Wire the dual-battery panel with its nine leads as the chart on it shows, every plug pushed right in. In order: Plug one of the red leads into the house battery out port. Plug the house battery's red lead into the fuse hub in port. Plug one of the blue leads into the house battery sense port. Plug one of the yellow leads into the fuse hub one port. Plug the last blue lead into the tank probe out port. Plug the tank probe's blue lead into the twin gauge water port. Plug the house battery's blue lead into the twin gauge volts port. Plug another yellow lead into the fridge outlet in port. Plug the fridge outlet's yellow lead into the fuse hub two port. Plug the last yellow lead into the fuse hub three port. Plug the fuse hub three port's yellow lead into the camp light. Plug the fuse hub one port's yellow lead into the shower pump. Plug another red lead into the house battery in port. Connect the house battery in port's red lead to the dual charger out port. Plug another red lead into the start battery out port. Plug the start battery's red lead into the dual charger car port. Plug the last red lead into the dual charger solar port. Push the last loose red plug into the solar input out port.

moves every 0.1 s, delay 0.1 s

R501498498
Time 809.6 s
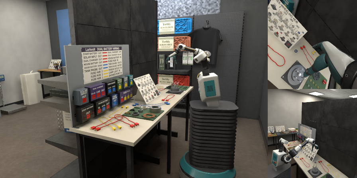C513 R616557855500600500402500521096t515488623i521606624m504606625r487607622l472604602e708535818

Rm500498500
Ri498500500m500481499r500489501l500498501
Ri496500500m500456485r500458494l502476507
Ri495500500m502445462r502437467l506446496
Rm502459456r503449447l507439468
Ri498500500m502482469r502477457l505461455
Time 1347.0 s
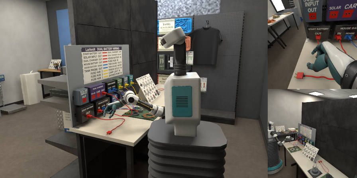C513 R454629589462575446417499556023t515520624i515574625m506543574r490540566l479539560e565626590

R523510485502485497500
R515506490501491498500
hold
R501500498
hold
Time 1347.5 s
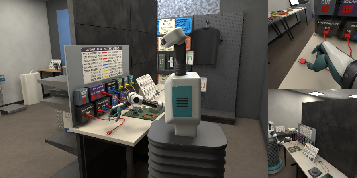C513 R463633583475578442408500540023t515520624i515574625m506543574r490540566l479539560e576618599

hold
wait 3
R499499500
hold
R499499499500499500500
hold
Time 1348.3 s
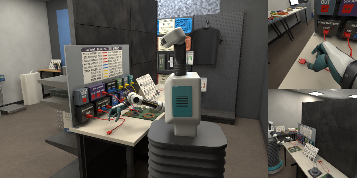C513 R463633584475578442408500540023t515520624i515574625m506543574r490540566l479539560e576618599

hold
R497505492
R493512484
R491516479
R490517478
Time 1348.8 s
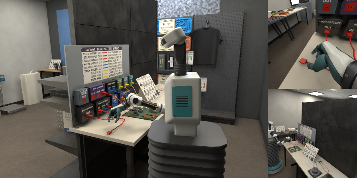C513 R462635581476577442408500539023t515520624i515574625m506543574r490540566l479539560e573623594

R491517479500500499500
R491517480
R494517487
R498517493
R501515498
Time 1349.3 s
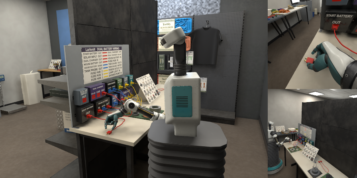C513 R458644572476578441408501539023t515520624i515574625m506543574r490540566l479539560e566635575

R501511499
R500507499
R500505499
hold
hold
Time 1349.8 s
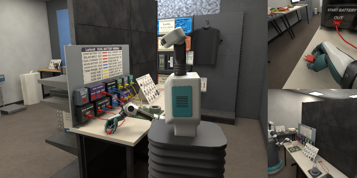C513 R458650572477578441408501539023t515520624i515574625m506543574r490540566l479539560e567637572

hold
Rt500504500i500495500
hold
Rt500504500i500495500
Rt500504500i500495500
Ri500495500
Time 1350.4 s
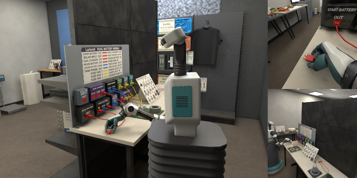C513 R458650572476578442408501539018t515524624i515571625m506543574r490540566l479539560e567637572

Rt500503500i500494500
Rt500504500i500494500
Ri500494500
Rt500504499i500493498
R500499499t501516495i502482494m500500498r500500498l500501498
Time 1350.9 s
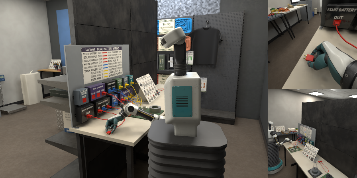C513 R458650572476578442408501539012t515527625i515566626m506544574r490540566l479539560e567637573

Rt503526491i505474489m500500497r500500497l501500497
R500498499t502519494i503483494m500500497l501501497
R500494499t501513497i500487496m500500497r500500497l501501497
R500490499m500500497r500500497
R500485499t503513497m500500497r500500497l500500498
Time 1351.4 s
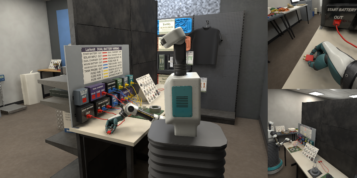C513 R458650572477578441408501539010t514528624i518564626m506544570r490540563l479540556e567637573

R500483499i501487496m500500497r500500497l500500498
R500482499
R500482499t502514496m500500497r500501497l500501498
R500488499
Rm500500497l500501498
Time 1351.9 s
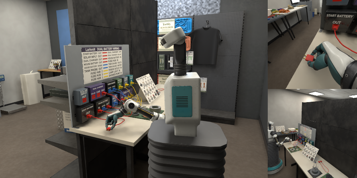C513 R458643572476578442408501539011t516528624i516564625m506544566r490540559l479540553e566635576

Rm500501498r500501499
hold
hold
R500491499r499501499
R500482499499500500500
R499472500499499499500
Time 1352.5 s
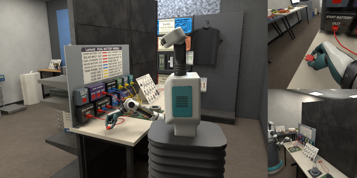C513 R458641572476578441408501539011t516528624i515564625m506545563r490542557l478541551e565635576

R498465501499498496500
R494454506500498492500
R492449512501499488500
R492446520503504486500t501517495i502484495r500501499
R493448526504509487500t501515495i502486495
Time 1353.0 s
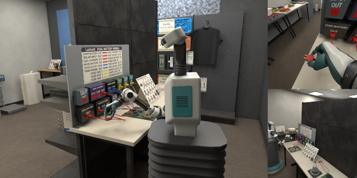C513 R456623574485579440408510537011t516528624i515564625m506545563r490542556l478541551e553628585

R491455532503516491500
R488466535502522494500t502518494i503483494
R487476537501526497500t502521494i503480493
R486485536500526498500t502523492i504477491
R487491535500527499500t503526490i505474489
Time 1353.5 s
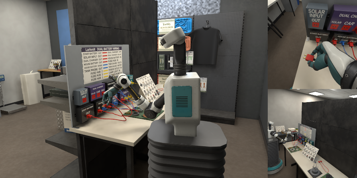C513 R450604590481583448424521561010t516529624i515564625m506545563r490543556l478541551e533618588

R488494534500526500500t503529489i505471488
R489496533500527501500
R490497533500527501500
R491498532501527501500
R493499531501526501500
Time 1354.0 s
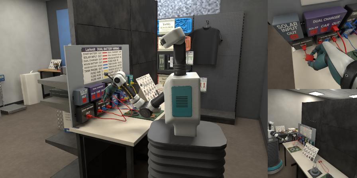C513 R443602608461583460458523588010t515529624i518563625m506545563r490543556l478541551e525615585

R494499531502527501500
R495499531503527502500
R495498530505527502500
R497498529507526502500
R498498528508526502500t505529488
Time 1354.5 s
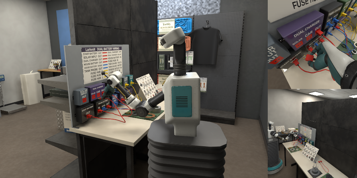C513 R439602625446582483500520598010t515529624i518563625m506545563r490543556l478541551e518612581

R499498527509525501500
R499497524510522501500
R500497520511518501500
R501497514509513500500
R501497509507509500500t505525491i502474489
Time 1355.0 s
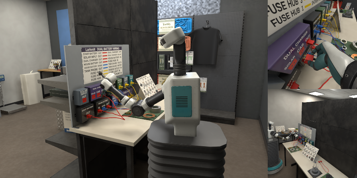C513 R438601639444581516537507593010t516530624i518564626m506545563r490543556l478541551e512609576

R501496504504505500500t504517495i500482493m500501499l500501499
Rt503512497i500487496
hold
Rt499513496i502488496
hold
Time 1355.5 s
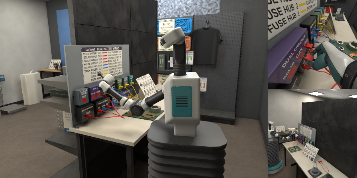C513 R438600643446580526544501590011t519528624i515564625m506546562r490543555l478542550e511608575

hold
hold
hold
R502498499
hold
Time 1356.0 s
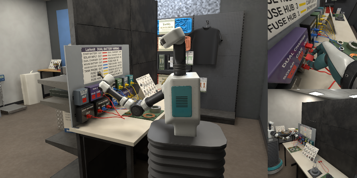C513 R438600643446580526544501590011t518529624i515564625m506546562r490543555l478542550e511609575

Rt499512496i502487496
hold
hold
hold
hold
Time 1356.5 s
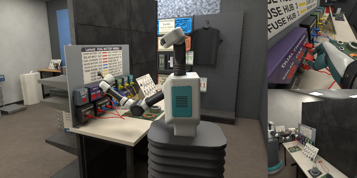C513 R438600643446580526544501590011t517528624i515564625m506546562r490543555l478542550e511609575

hold
Rt499513497
hold
hold
hold
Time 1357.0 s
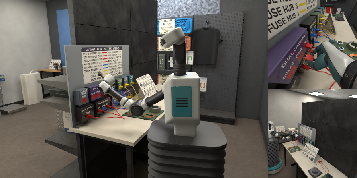C513 R438600643446580526544501590011t516528624i515564625m506546562r490543555l478542550e511609575

hold
hold
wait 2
R498498500499500497500
R495498501499499494500
R492498501498499492500
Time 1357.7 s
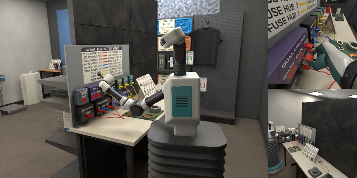C513 R438600643447581526544501590011t516528624i515564625m506546562r490543555l478542550e510608575

R493498501498498492500
R495498501
R498498500
R499498500
R499497500
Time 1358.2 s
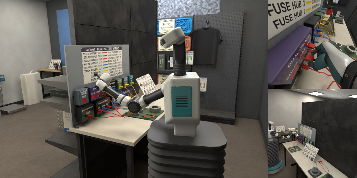C513 R435601644454586523543499591011t516528624i515564625m506546562r490543555l478542550e506602575

R498497500
R498498500
R498498500
R498498500
hold
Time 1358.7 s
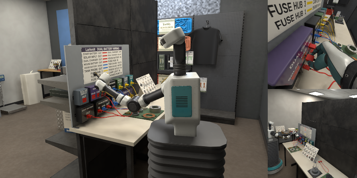C513 R434601644454586523543499590011t515528624i515564625m506546562r490543555l478542550e505601575

Rt500516496i503483495m500499501
Rt501519494i503481493
Rt502522493i504478492
Rt503524491i505475490
Rt503527490i505472489
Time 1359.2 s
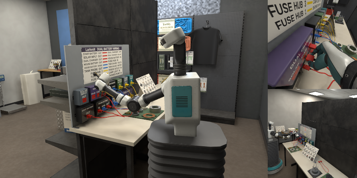C513 R434601645454586523543499590010t514529624i516564625m506545563r490543555l478542550e505601575

Rt503528489i503470487
Rt503526490
hold
hold
hold
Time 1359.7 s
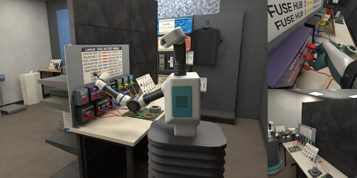C513 R434601645454586523543499590009t514531623i518565626m506545563r490543555l478542550e505601575

hold
hold
R497497497500503499500t505526490
R495497496500506499500
R495498496
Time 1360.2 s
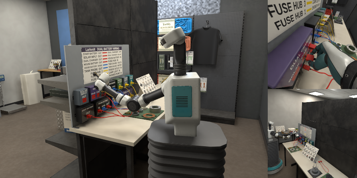C513 R434601645456586524545498589009t514531623i518565626m506545563r490543555l478542550e504600574

R496499498500502500500
R496498499
R496497500
R495496499
R494496498
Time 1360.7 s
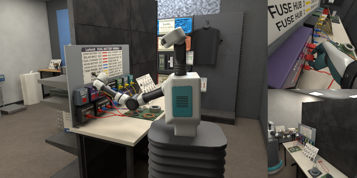C513 R433600645457587526549498587009t514531623i518565626m506545563r490543555l478542550e502597573

R493497497t506526490
R492498497
R492500498
R492500500
R492499501t508526490
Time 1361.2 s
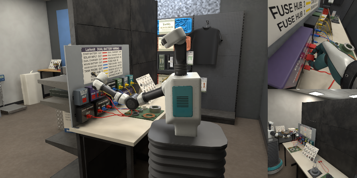C513 R433600645457587526549498587009t514531623i517565626m506545563r490543555l478542550e501596573

R492498502
R492498501t504526490
R491498500
hold
R492499499
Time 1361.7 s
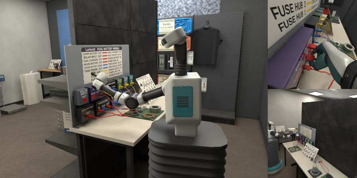C513 R432600645458587526549498587009t512531623i517565626m506545563r490543555l478542550e501595573

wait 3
R491500498
R491501497
R491501497
R491502499
R491501500
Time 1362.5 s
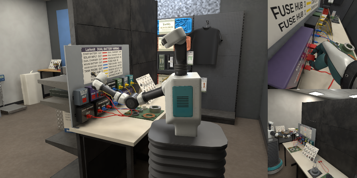C513 R432600645457587526549498587008t511532623i517566626m506545563r490543555l478542550e501595573

R492500500
R493498499
R493497498
R493498498
R493499498
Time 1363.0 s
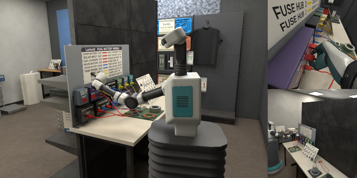C513 R431600645457587526549498587008t512532623i517566626m506545563r490543555l478542550e501595573

hold
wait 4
R498499499t502513496i501483495
R502499499t499500500i500499500
R503499499t500498500i501502500
Rt500496500i501504500
